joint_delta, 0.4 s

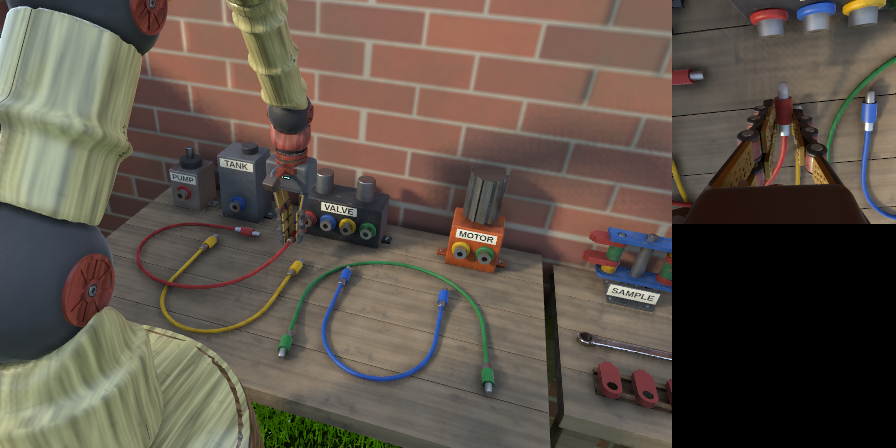R joints -3 38 26 82 0 31 7, 672 37 78, 4 0 -100, -6 -100 0, 18. Torso joints 352. Base. Camera -181 -309 693, 81 24 -54, 31 -95 4

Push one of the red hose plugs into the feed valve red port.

R500526495474496502472491 B500500500
